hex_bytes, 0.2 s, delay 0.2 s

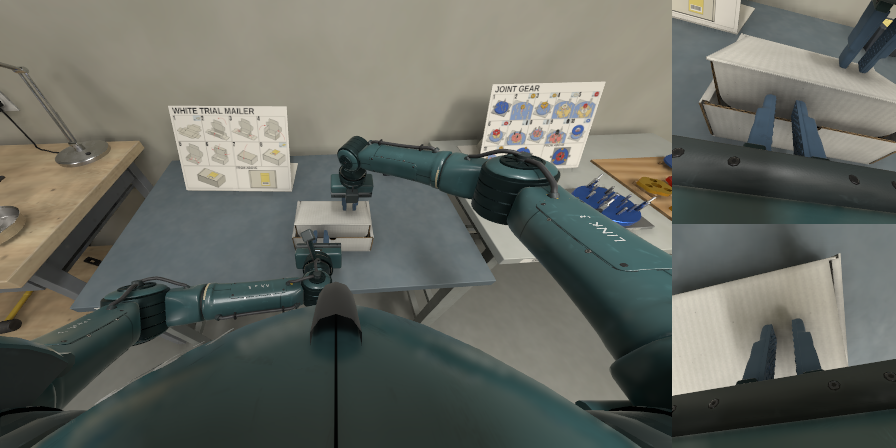R 41 491 486, 0 98 18, 100 0 1, 19. L -44 511 388, -2 35 94, 100 1 2, 18. Base. Head 0 50. Camera 601, 0 76 64, 100 0 0

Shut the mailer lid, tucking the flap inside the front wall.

7DC7FF86B800800800D4E81E6996DC80B643801D4F800800800800800
